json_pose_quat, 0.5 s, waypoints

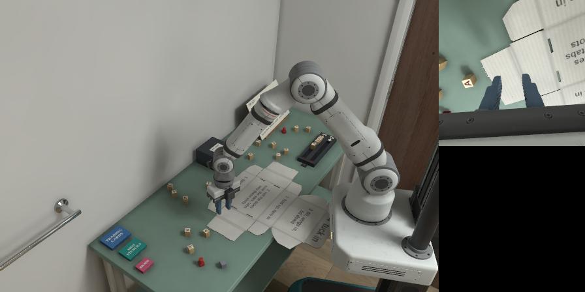R 547 48 74, 0 -2 -100, -68 -73 2, 31. Base. Camera 365 1089 1123, 15 -79 -59, -98 -19 1
{"arm": {"position": [0.547, 0.048, 0.074], "rotation": [0.009, 0.930, -0.368, 0.002], "gripper": 0.031}, "base": [0.000, 0.000, 0.000]}

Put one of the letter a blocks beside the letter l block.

{"arm": {"position": [0.591, 0.119, 0.060], "rotation": [0.003, 0.957, -0.288, -0.007]}}
